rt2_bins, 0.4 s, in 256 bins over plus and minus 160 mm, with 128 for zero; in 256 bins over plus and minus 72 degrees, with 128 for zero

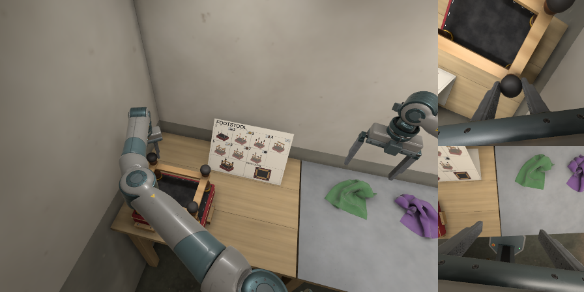R 603 31 516, 0 0 -100, 0 -100 0, 128. L 467 859 256, 0 0 -100, -73 68 0, 48. Base. Camera -44 301 1176, 59 25 -76, 42 -91 3

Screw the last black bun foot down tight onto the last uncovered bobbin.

0 128 128 128 128 128 128 0 128 128 128 128 128 181 130 128 128 128
